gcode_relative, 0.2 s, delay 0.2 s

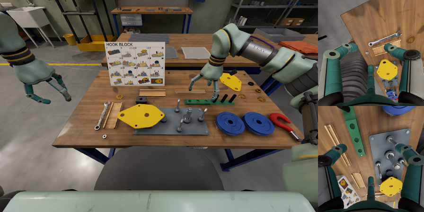R 529 -237 986, -1 0 -100, -76 64 1, 122, tips 0 -69 146, 60 34 147, -60 35 147. L 414 410 1055, 0 0 -100, 98 17 0, 69, tips 0 43 146, 37 -21 146, -37 -21 146. Base. Head 0 50. Camera 103 1 1363, 64 0 -77, 0 -100 0

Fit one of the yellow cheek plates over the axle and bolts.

T1 G91 G1 X-13.4 Y33.2 Z13.2 A1.2 B-2.4 C8.9 S90.9
T1 M100 (thumb) 0.0 1.9 0.1
T1 M100 (index) -5.6 -3.2 0.0
T1 M100 (middle) 5.6 -3.2 0.0
T2 G91 G1 X4.5 Y-35.2 Z-21.3 A-2.8 B0.8 C3.2 S69.6
